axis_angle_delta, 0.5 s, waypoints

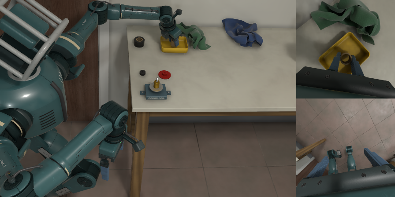R 391 -143 208, 0 0 -100, 0 -100 0, 110. L 368 744 36, 20 36 -91, 84 -54 -2, 30. Base. Camera 639 -820 1205, -16 69 -71, 95 30 8

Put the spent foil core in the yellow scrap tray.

right position: 0.0 0.0 0.0
left position: 0.0 0.0 -1.4; rotation: -0.07 -0.01 1.00 0.5; gripper: 2.7
base: 0.0 0.0 0.0
